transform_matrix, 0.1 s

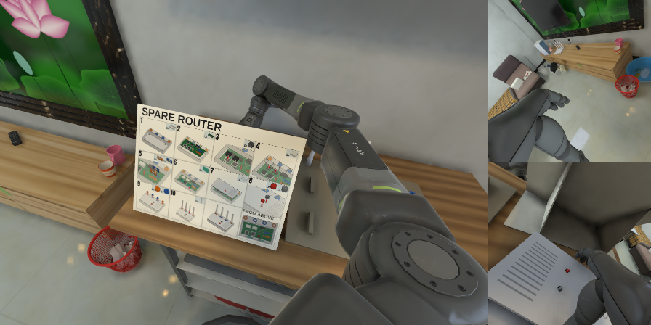R 507 -444 42, -4 -2 -100, -26 97 -1, 96, tips 15 -31 112, 21 124 112, 4 125 114, -13 125 110, -29 120 89. L 297 418 327, 0 0 -100, -98 -17 0, 96, tips 15 12 123, 21 -106 124, 4 -106 125, -13 -107 122, -28 -104 102. Base. Head -39 40. Camera 112 -54 530, 52 -48 -71, -63 -77 7
right matrix: -0.966 -0.256 -0.038 0.507 -0.256 0.967 -0.020 -0.444 0.042 -0.010 -0.999 0.042; gripper: 0.096; thumb: 0.015 -0.031 0.112; index: 0.021 0.124 0.112; middle: 0.004 0.125 0.114; ring: -0.013 0.125 0.110; little: -0.029 0.120 0.089
left matrix: 0.174 -0.985 0.002 0.297 -0.985 -0.174 -0.002 0.418 0.002 -0.001 -1.000 0.327; gripper: 0.096; thumb: 0.015 0.012 0.123; index: 0.021 -0.106 0.124; middle: 0.004 -0.106 0.125; ring: -0.013 -0.107 0.122; little: -0.028 -0.104 0.102
base: 0.000 0.000 0.000
head: -0.686 0.700

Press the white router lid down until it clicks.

right matrix: -0.966 -0.256 -0.038 0.507 -0.256 0.967 -0.020 -0.444 0.042 -0.010 -0.999 0.050; ring: -0.013 0.124 0.110; little: -0.029 0.121 0.089
left matrix: 0.174 -0.985 0.003 0.297 -0.985 -0.174 -0.002 0.418 0.002 -0.002 -1.000 0.327
